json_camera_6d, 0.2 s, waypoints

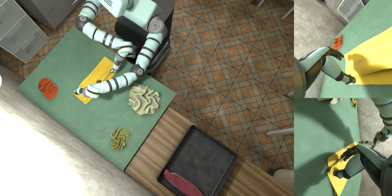R -222 -208 1308, -40 -1 92, -38 91 -16, 43, tips 13 11 104, 18 67 105, 3 66 105. L -407 -26 1244, -12 28 95, 97 25 5, 69, tips 13 1 104, 18 -80 105, 3 -80 105. Base. Camera 1245, -1 -25 -97
{"right": {"position": [-0.222, -0.208, 1.308], "rotation": [0.832, 0.415, 0.368, -0.383, 0.910, -0.161], "gripper": 0.043, "thumb": [0.013, 0.011, 0.104], "index": [0.018, 0.067, 0.105], "middle": [0.003, 0.066, 0.105]}, "left": {"position": [-0.407, -0.026, 1.244], "rotation": [0.224, -0.927, 0.300, 0.967, 0.249, 0.046], "gripper": 0.069, "thumb": [0.013, 0.001, 0.104], "index": [0.018, -0.080, 0.105], "middle": [0.003, -0.080, 0.105]}, "base": [0.000, 0.000, 0.000]}

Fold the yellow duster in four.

{"right": {"position": [-0.222, -0.212, 1.298], "rotation": [0.855, 0.406, 0.323, -0.371, 0.914, -0.165], "gripper": 0.045, "thumb": [0.013, 0.010, 0.104], "index": [0.018, 0.068, 0.105], "middle": [0.003, 0.067, 0.105]}, "left": {"position": [-0.398, -0.037, 1.241], "rotation": [0.304, -0.916, 0.262, 0.951, 0.307, -0.030], "gripper": 0.070, "thumb": [0.013, 0.002, 0.104], "index": [0.018, -0.080, 0.105], "middle": [0.003, -0.080, 0.105]}, "base": [0.000, 0.000, 0.000]}
